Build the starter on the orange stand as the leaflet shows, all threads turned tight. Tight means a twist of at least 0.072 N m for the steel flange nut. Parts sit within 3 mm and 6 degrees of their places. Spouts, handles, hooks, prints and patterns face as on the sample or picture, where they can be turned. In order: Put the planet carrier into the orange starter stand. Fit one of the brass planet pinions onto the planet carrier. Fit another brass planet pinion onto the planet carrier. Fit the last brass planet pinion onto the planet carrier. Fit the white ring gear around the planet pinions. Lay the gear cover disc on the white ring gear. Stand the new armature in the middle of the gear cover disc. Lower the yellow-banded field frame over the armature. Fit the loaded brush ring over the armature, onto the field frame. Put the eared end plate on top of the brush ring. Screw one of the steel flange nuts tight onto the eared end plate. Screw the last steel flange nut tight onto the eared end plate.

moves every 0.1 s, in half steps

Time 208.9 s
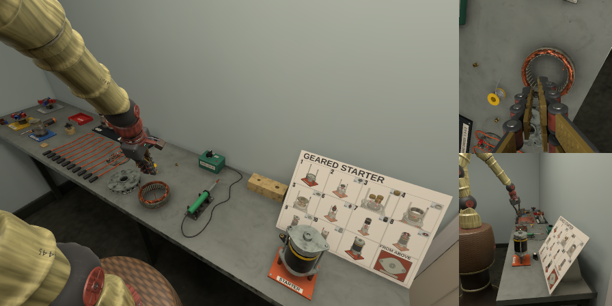C537 R432632401499595530483530406006e435493305

R606478439495498489500
R605476442494500490500
R607476441494500490500
R606476439492498488500
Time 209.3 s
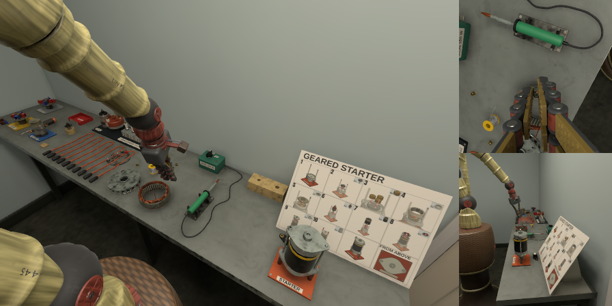C537 R456628388505596527486528405006e437491294

R606478439491498489500
R606476439491498489500
R607476441494498490500
R607476441494498490500
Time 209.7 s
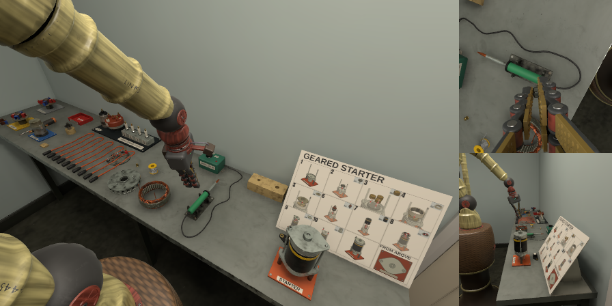C537 R477624376510597524490525404006e437490287

R606478439494498490500
R606476439494498490500
R606476439492498488500
R607476441492500488500
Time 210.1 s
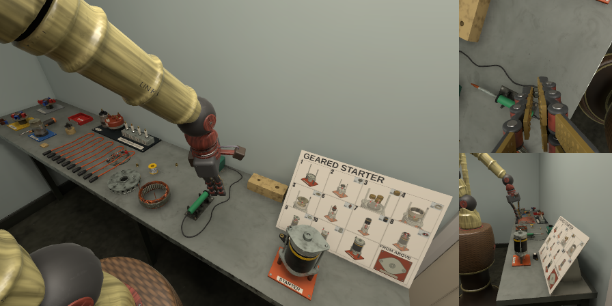C537 R498620364516596521493522403006e436489285

R609476440494500490500
R609476440495498489500
R608476438495498489500
R606476439492498488500
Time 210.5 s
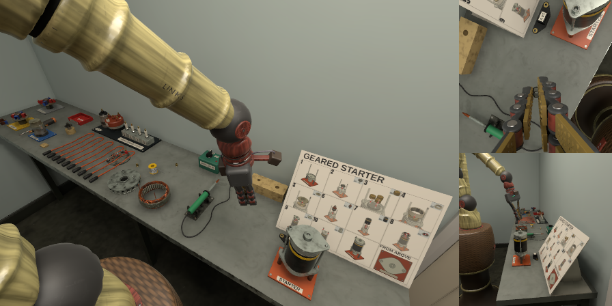C537 R519616353522596519496520402006e437489286

R607476441492498491500
R607476441490498492500
R606478439490498495500
R606476439488498503500
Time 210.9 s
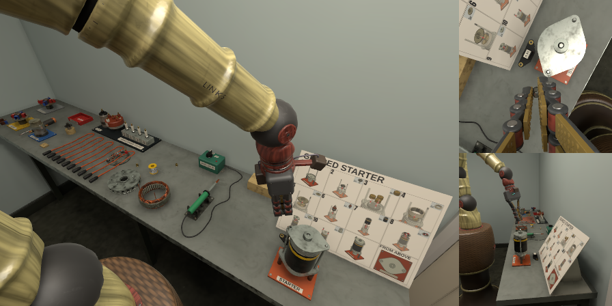C537 R540612341525596514499515401006e444489290

R606478439485498514500
R604486440482498524500
R596502443481498529500
R576532456484498527500
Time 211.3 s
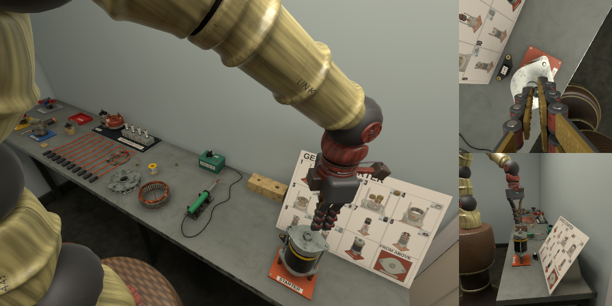C537 R560611330508600504499504400006e464491296

R550558470488498522500
R521562484
R504544495
R494520499502500499500
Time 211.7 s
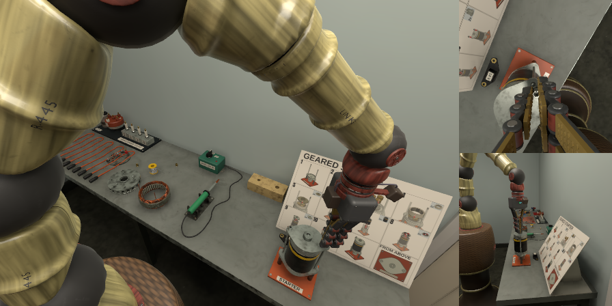C537 R565622327501600500499500400006e479497299

hold
hold
hold
hold
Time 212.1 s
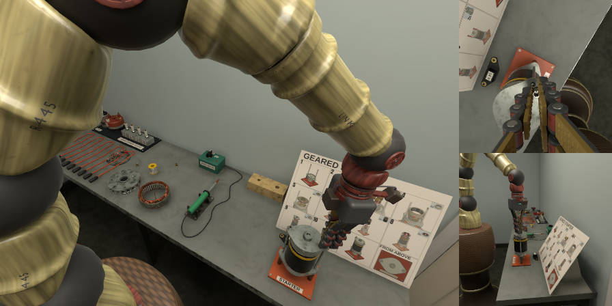C537 R565622327500600501499501400006e480498299

hold
hold
R494496502
R494498502
hold
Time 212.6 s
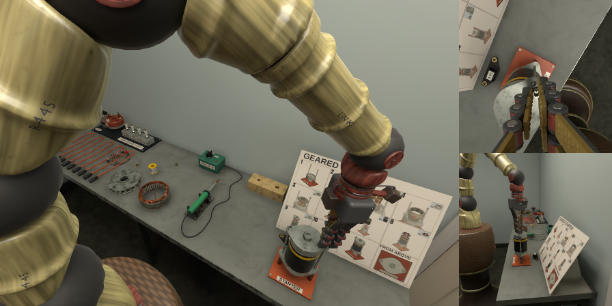C537 R564622327500600501499501400006e479498299

hold
R497496499
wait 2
R500498500
R504500502
R507500503
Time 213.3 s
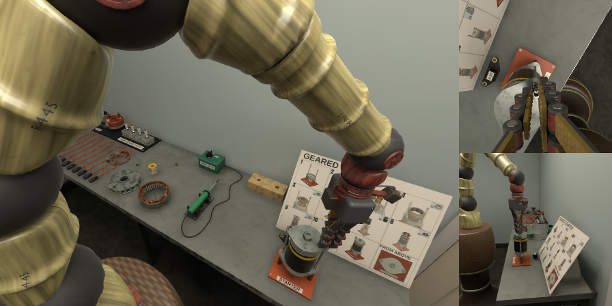C537 R564623328500600501499501400006e480498300

R505500504
R501502502
R497506499
R497506499
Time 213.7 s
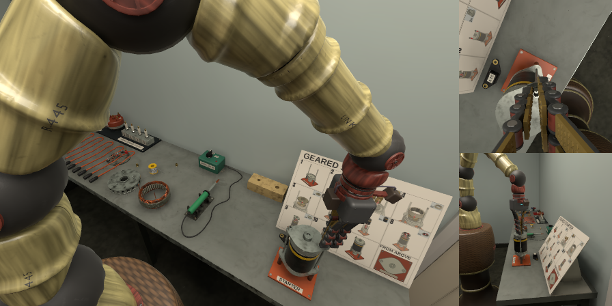C537 R566624328500600500500500400007e481499300

R496506500
R496496500
hold
hold
